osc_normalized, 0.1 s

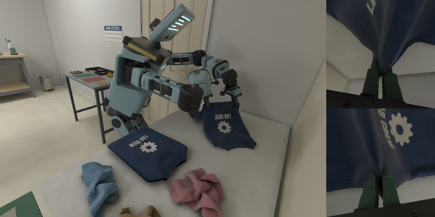R 468 -73 963, 35 12 -93, 42 -91 5, 8. L 661 25 961, 42 16 -89, -43 90 -4, 7. Base. Camera 342 -1012 1353, -15 89 -43, 98 19 4

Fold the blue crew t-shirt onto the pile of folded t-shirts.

[0.019, -0.002, 0.116, -0.024, -0.017, 0.045, 0.92, 0.003, 0.026, 0.117, -0.026, -0.009, 0.044, 0.87, 0.000, 0.000, 0.000]
